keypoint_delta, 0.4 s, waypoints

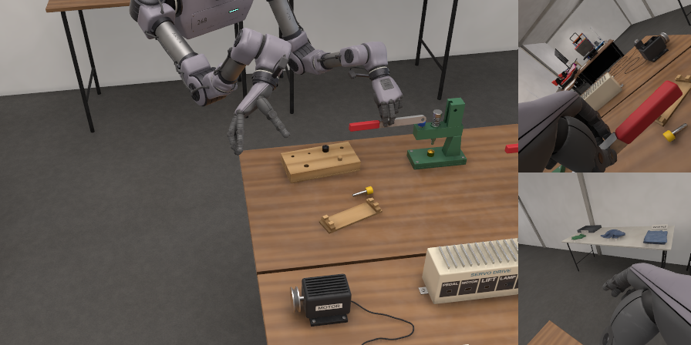R -25 833 1172, 31 71 -63, -93 9 -35, 96, tips 15 -12 123, 26 105 124, 5 106 125, -16 106 122, -40 102 103. L 365 1110 1649, 15 97 -17, -20 20 96, 6, tips 15 -35 124, 21 -56 125, 5 -56 125, -12 -43 56, -28 -40 51. Base. Camera 1330, -2 62 78, 100 4 0

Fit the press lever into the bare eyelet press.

R500500500t500500500i500500500r500500500 L544471539510498518504504529t504473488i499515493m500513493r500500500l500500501
